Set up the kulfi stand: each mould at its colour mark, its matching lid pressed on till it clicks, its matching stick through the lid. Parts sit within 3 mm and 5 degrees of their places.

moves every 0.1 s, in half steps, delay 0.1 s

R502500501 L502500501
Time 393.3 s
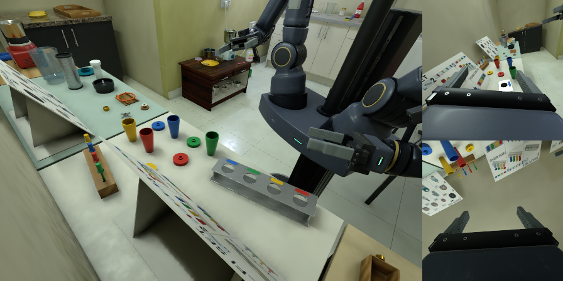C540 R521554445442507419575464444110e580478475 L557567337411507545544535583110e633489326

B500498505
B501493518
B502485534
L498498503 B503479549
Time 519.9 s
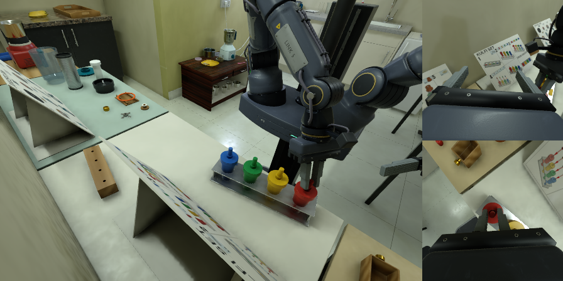C540 R569603331510593465404500472024e531502406 L588563300402507479483535592110e652491352

hold
R501494502
R501480502
R498464504500500500540
R495452514500500500540
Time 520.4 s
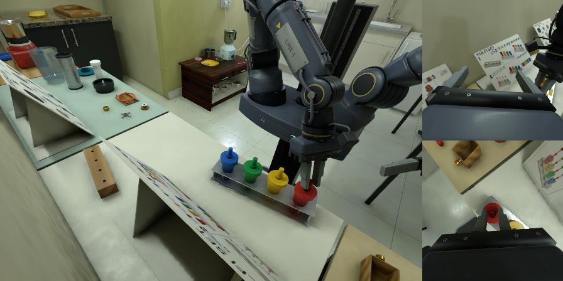C540 R570601331510593465404500472024e531501407 L588563300402507479483535592110e652491352

R493446528500500500540
R489446548500500500540
R484448565500500500535
R481454572
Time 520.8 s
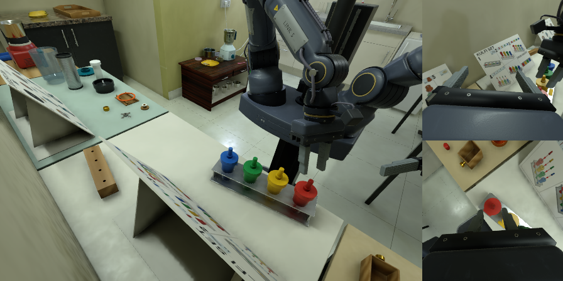C540 R568591336510593465404500472049e529496415 L588563300402507479483535592110e652491352

R484462565
R486472551
R491484534
R496492518
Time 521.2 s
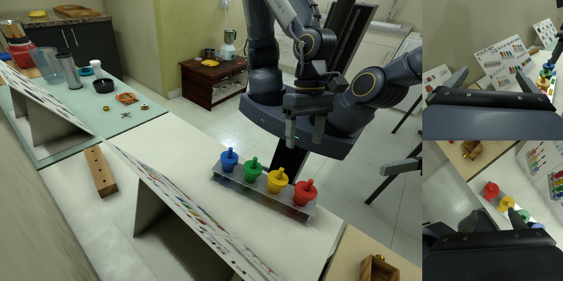C540 R564582350510593465404500472070e525488431 L588563300402507479483535592110e652491352

hold
hold
hold
hold
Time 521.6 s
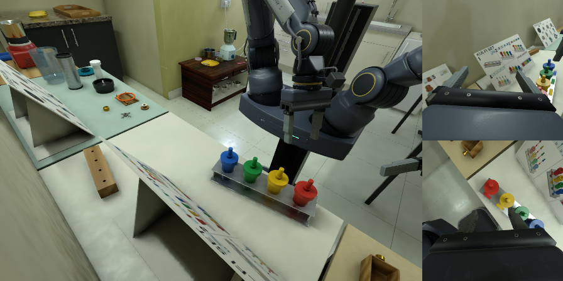C540 R564582351510593465404500472070e525488431 L588563300402507479483535592110e652491352

hold
hold
hold
hold
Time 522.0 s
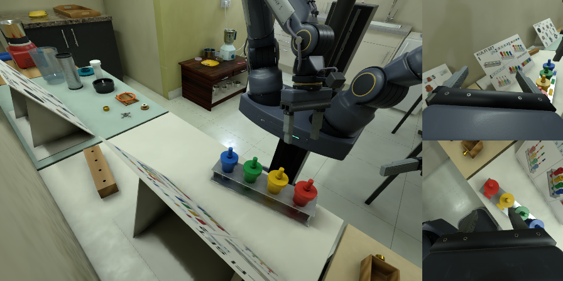C540 R564582351510593465404500472070e525488431 L588563300402507479483535592110e652491352

hold
hold
hold
hold
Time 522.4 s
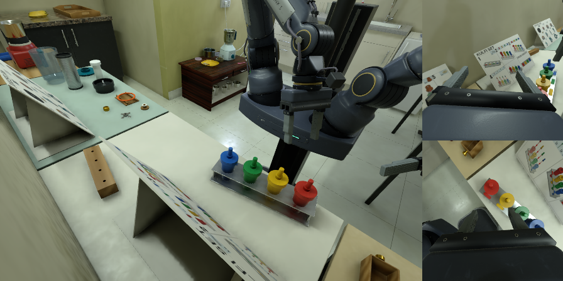C540 R564582351510593465404500472070e525488431 L588563300402507479483535592110e652491352

done
